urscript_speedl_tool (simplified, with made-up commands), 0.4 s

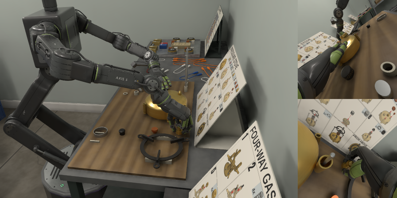R 89 570 822, 0 100 0, 98 0 -19, 20, tips 15 26 124, 24 61 126, 6 62 125, -10 40 62, -21 39 56. L 11 573 1141, 9 91 -41, -17 42 89, 30, tips 55 -104 74, 27 -144 96, 4 -154 102, -17 -145 98, -40 -123 85. Base. Camera 601, -3 46 89, 100 5 0

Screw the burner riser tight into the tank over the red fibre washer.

right: speedl(in_tool([0.071, 0.023, -0.133, -0.01, 0.02, -0.10]), a=5)
right: rq_move(242)
right: set_thumb([0.000, 0.006, -0.001])
right: set_index([-0.002, -0.003, -0.001])
right: set_middle([0.000, 0.000, 0.000])
right: set_ring([0.000, 0.000, -0.006])
right: set_little([-0.002, 0.002, -0.006])
left: speedl(in_tool([0.000, 0.000, 0.000, 0.00, 0.00, 0.00]), a=5)
left: rq_move(182)
left: set_thumb([0.000, 0.000, 0.000])
left: set_index([0.000, 0.000, 0.000])
left: set_middle([0.000, 0.000, 0.000])
left: set_ring([0.000, 0.000, 0.000])
left: set_little([0.000, 0.000, 0.000])
set_base([0.000, 0.000, 0.000])
